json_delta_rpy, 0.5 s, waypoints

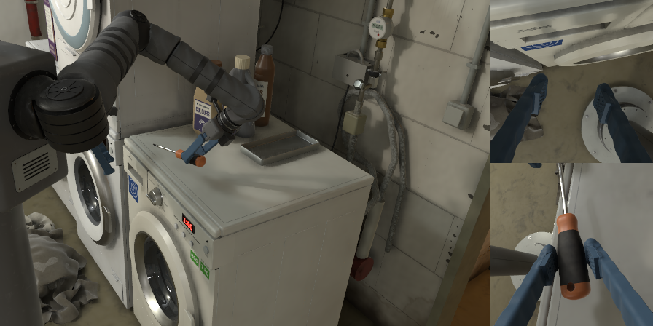R 492 -234 929, -2 62 -78, 95 -23 -20, 32. L 489 71 809, 24 -29 -93, -77 -63 0, 57. Camera -561 -825 1575, 81 33 -48, 41 -91 8

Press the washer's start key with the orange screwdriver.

{"right": {"position": {"x": -62.1, "y": -1.6, "z": -0.8}, "rotation": {"roll": 0.7, "pitch": 7.0, "yaw": -11.2}, "grip": 0.00}, "left": {"position": {"x": -4.8, "y": 8.1, "z": 3.8}, "rotation": {"roll": 0.3, "pitch": 0.4, "yaw": 0.1}, "grip": 0.57}}
